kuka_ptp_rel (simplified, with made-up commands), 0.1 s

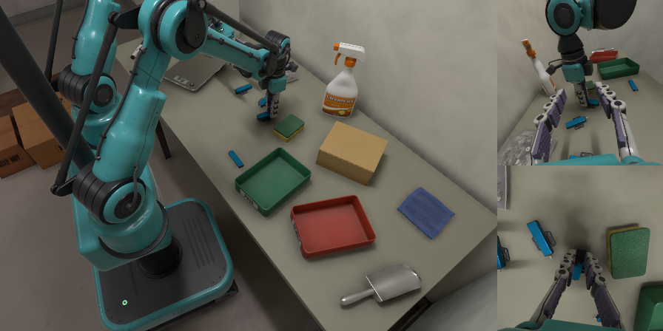R joints -28 45 132 0 90 28, 557 104 785, 0 0 -100, 0 -100 0, 17. L joints 34 40 152 74 104 86, 514 215 922, 32 -91 -26, -94 -33 0, 59. Torso joints 63. Camera 160 -622 1583, 23 54 -81, 92 -40 -1

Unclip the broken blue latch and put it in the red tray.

R: PTP_REL {A1 0.66, A2 -2.33, A3 -1.13, A4 -0.05, A5 0.10, A6 5.97}
R: GRIP(0.0)
L: PTP_REL {A1 -1.60, A2 0.45, A3 0.86, A4 0.03, A5 -0.16, A6 0.09}
